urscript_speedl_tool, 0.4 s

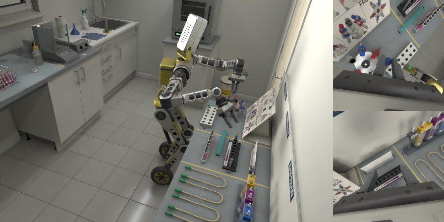R 437 836 1186, 54 71 -46, -65 0 -76, 64. L 556 876 1657, -10 90 -42, -96 -20 -20, 19. Base. Camera 1886, 3 55 84, 100 -6 0

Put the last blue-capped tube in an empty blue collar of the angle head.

speedl(in_tool([0.000, 0.000, 0.000, 0.00, 0.00, 0.00]), a=5) # right
rq_move(106) # right
speedl(in_tool([-0.092, -0.139, -0.018, 0.04, -0.15, -0.21]), a=5) # left
rq_move(221) # left
set_base([0.000, 0.000, 0.000])
